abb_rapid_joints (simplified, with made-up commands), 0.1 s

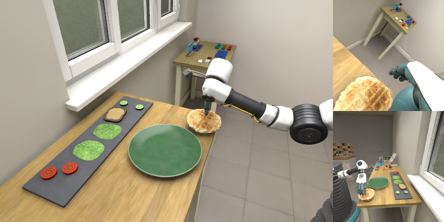R joints 33 12 77 -28 -103 77, 509 -431 100, 2 -2 -100, -1 -100 2, 96, tips 15 -12 123, 21 106 124, 4 106 125, -13 107 122, -28 104 102. Torso joints 424. Base. Camera 534 338 582, 15 -81 -57, -98 -20 2
MoveAbsJ [32.7,12.4,76.7,-28.1,-102.7,76.5], v10, fine, tool0;
g_MoveTo 96.0;
Set_thumb [15.0,-12.0,123.1];
Set_index [21.1,105.7,124.2];
Set_middle [4.0,106.4,125.3];
Set_ring [-12.5,106.7,121.6];
Set_little [-28.2,104.4,102.2];
Set_torso [424.4];
Set_base [0.0,0.0,0.0];

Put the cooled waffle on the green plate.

MoveAbsJ [33.6,10.5,75.6,-29.1,-103.6,76.1], v150, fine, tool0;
Set_index [21.1,105.6,124.3];
Set_middle [3.9,106.3,125.3];
Set_ring [-12.6,106.7,121.6];
Set_base [0.0,0.1,0.0];
